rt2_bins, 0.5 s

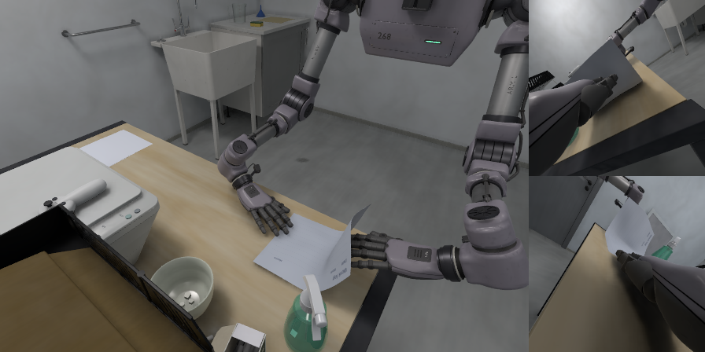R 474 -178 701, 11 35 -93, 26 89 37, 30, tips 55 104 74, 30 143 97, 5 154 102, -20 145 97, -44 123 85. L 500 158 782, 4 -30 -95, -13 94 -31, 30, tips 55 -104 74, 30 -143 97, 5 -154 102, -20 -145 97, -44 -122 85. Base. Camera 966 171 1347, -64 -47 -61, -59 81 -1

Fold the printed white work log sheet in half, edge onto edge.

0 128 128 128 128 128 128 217 128 128 128 128 127 128 128 127 128 128 128 128 128 128 128 131 65 123 128 128 128 177 128 128 128 128 128 128 128 128 128 128 128 128 128 128 128 128 128 128
